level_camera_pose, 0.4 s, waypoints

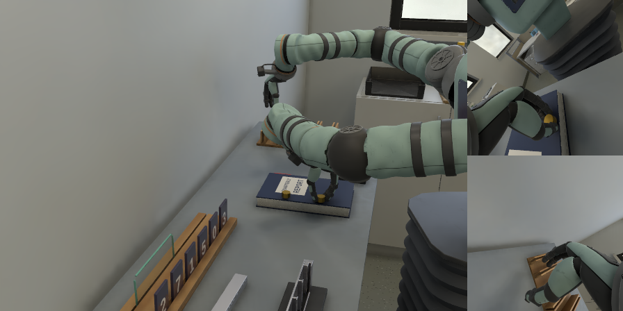R 109 417 1488, 0 100 0, -23 0 97, 55, tips 12 5 105, 18 73 106, 3 73 106. L 203 530 1141, 0 100 0, -96 0 -28, 13, tips 13 -24 104, 18 -50 105, 3 -50 105. Base. Camera 571, 0 35 94, 100 -1 0
R527604622500600500477500597055t500500500i500500500m500500500 L551632535500600500404500472013t500500500i500500500m500500500 B500500500

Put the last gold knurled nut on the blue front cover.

L551629535500600500404500472020t500503500i500496500m500496500
